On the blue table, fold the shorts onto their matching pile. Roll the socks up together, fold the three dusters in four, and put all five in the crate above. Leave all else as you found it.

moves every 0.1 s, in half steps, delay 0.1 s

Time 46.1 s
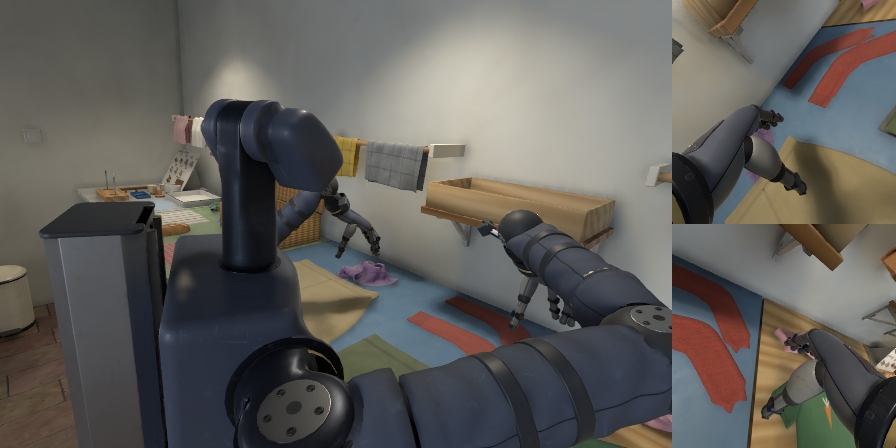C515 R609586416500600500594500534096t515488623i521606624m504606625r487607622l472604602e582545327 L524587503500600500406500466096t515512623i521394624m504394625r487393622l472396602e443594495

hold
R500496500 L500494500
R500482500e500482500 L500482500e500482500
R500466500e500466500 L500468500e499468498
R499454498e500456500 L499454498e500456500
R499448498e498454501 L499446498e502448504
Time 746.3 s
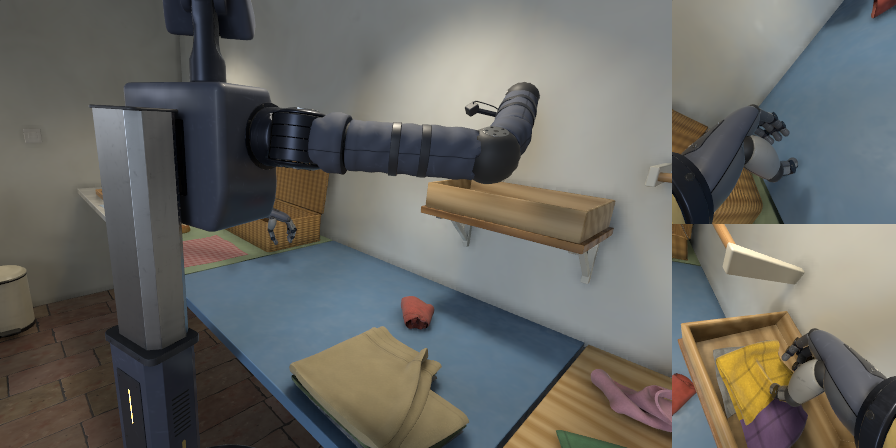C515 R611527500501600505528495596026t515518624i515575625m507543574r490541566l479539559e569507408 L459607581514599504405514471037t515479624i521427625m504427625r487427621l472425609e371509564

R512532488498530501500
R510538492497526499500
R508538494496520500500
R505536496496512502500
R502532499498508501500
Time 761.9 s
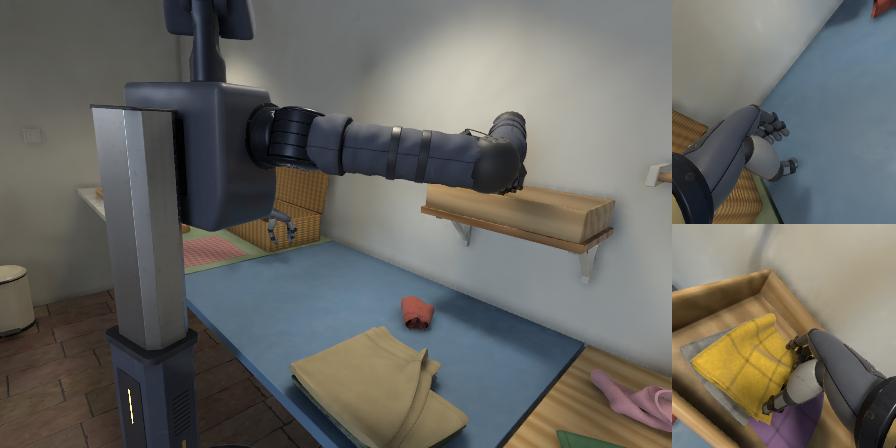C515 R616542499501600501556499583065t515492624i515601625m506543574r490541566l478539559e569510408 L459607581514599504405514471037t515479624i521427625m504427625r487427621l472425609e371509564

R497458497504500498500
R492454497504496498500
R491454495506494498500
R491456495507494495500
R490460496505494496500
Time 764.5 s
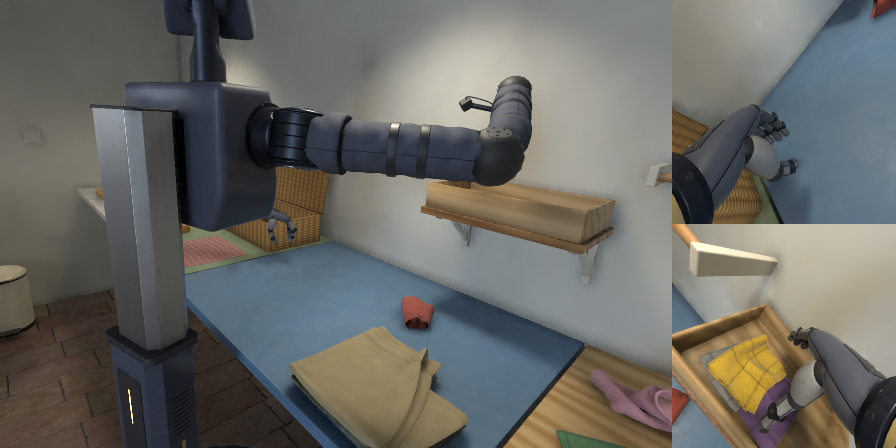C515 R610522496505600509543490590096t515477617i521616618m504617619r488617616l471613596e568506403 L459607581514599504405514471037t515479624i521427625m504427625r487427621l472425609e371509564

R474484485502480499500t500497497i500499500m500498501
R471482482501478497500t500499499
R465480480501476497500t500502501m500501500
R460482478504474498500t500509504i500496502m500499500
R455484475504472498500t501500500i500500501m500500501
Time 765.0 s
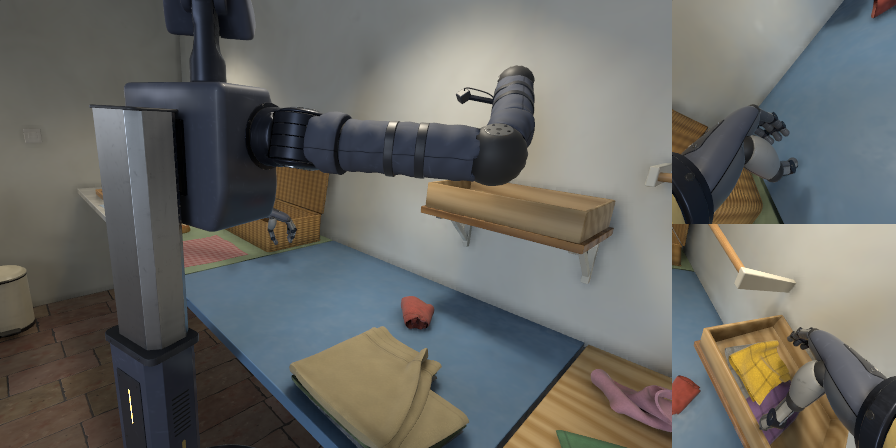C515 R601517491505599512522487597096t515479618i521614619m504616619r488616617l471613596e566505396 L459607581514599504405514471037t515479624i521427625m504427625r487427621l472425609e371509564

R452488474503470497500t500501500i500501499m500499500
R448494474501468497500t500497499i500502499
R445500473500468500500
R443508474500468500500m500501500
R443516474502470499500
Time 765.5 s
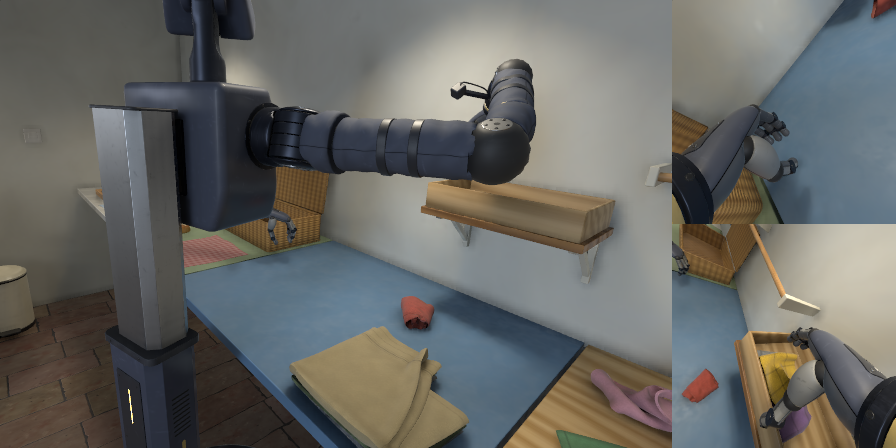C515 R586516484503599514492486599096t515479618i521615619m504615620r488616617l471613596e561503387 L459607581514599504405514471037t515479624i521427625m504427625r487427621l472425609e371509564

R443522474501470497500
R443528474499468498500
R445534478500468500500
R448540480500470500500 L500500500
R453550481499472498500e486502478
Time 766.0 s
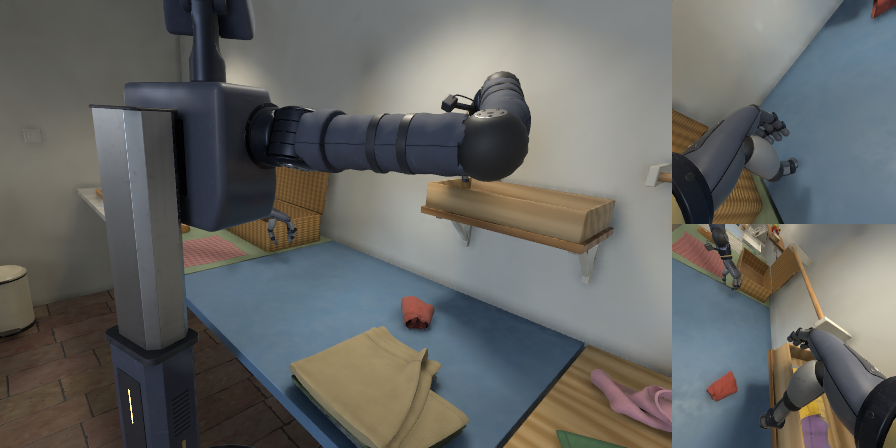C515 R571524477501599516463486592096t515479618i521615619m504616620r488616617l471613596e555501377 L459607581514599504405514471037t515479624i521427625m504427625r487427621l472425609e371509564

R455560482499474498500e485502480
R462568486499476498500
R466576491499478498500
R474578494499480498500
R481580495499482498500
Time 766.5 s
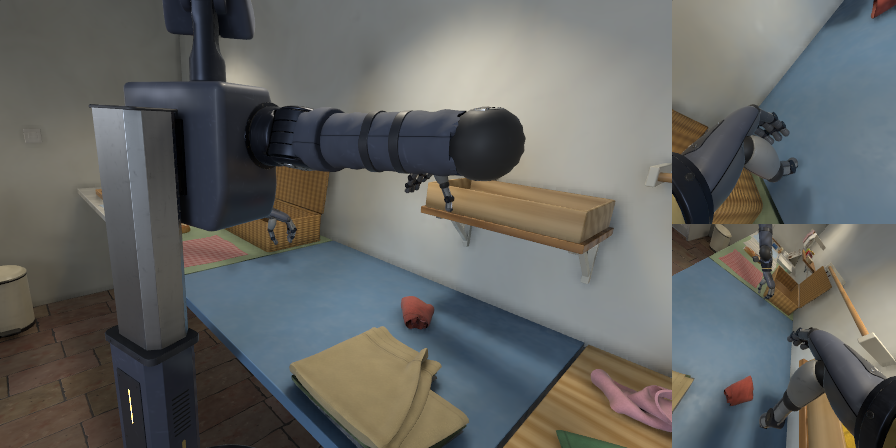C515 R561544474500599515443488581096t515479618i521615619m504616620r488616617l471613596e553500374 L459607581514599504405514471037t515479624i521427625m504427625r487427621l472425609e371509564

R486582497499482498500
R490584498501482497500
R494584500501482497500
R496584502499482498500
R498584501500482496500
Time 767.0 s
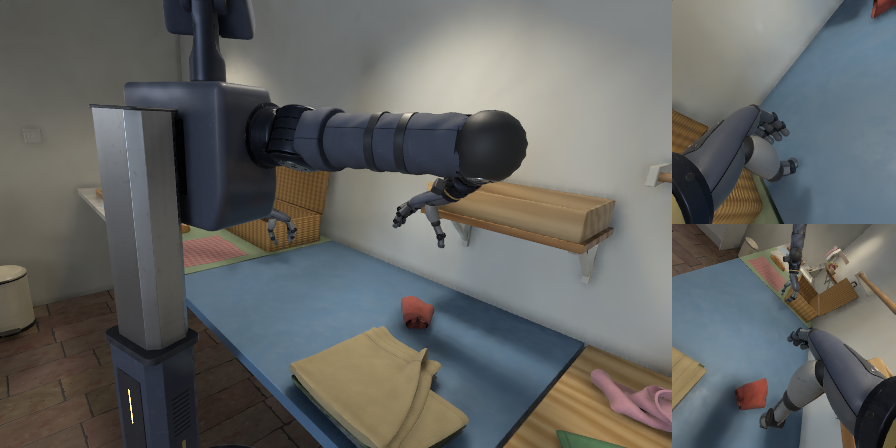C515 R558567473499599515430489570096t515479618i521615619m504616620r488616617l471613596e556502379 L459607581514599504405514471037t515479624i521427625m504427625r487427621l472425609e371509564

R500584500502482495500
R502582499502482495500
R504578500503484497500
R504574500501484497500
R504570500500486496500
